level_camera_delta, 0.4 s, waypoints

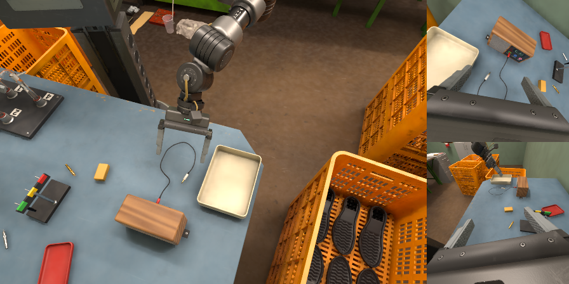R -607 480 401, 90 42 -13, -7 -16 -99, 110. L -107 591 303, -24 75 -62, -97 -21 12, 110. Camera 727, -3 87 50, 100 3 0

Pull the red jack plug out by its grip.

R500500500500500500500 L442540443495522477500
